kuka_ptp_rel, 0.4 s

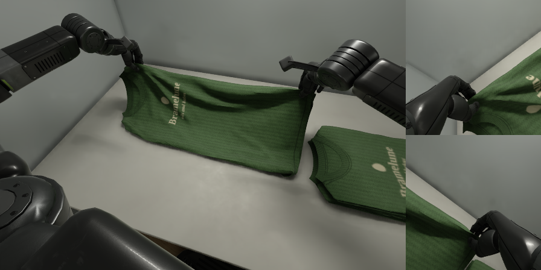R joints 89 17 -84 81 46 -67 59, 629 0 177, 17 2 -99, 97 19 17, 3, tips 16 41 122, 20 60 125, 4 59 124, -13 56 122, -28 57 109. L joints 73 85 -68 92 72 -48 24, 510 551 176, 16 3 -99, -97 -19 -17, 3, tips 17 -42 122, 21 -60 126, 4 -60 125, -13 -55 122, -27 -56 109. Torso joints 274. Base. Head 29 49. Camera 88 40 557, 54 31 -78, 48 -88 -3

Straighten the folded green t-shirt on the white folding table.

R: PTP_REL {A1 3.06, A2 0.74, A3 2.54, A4 2.71, A5 -0.65, A6 -2.26, A7 0.57}
R: GRIP(0.0)
L: PTP_REL {A1 2.75, A2 1.22, A3 3.70, A4 1.67, A5 -0.22, A6 -2.83, A7 -0.62}
L: GRIP(0.0)
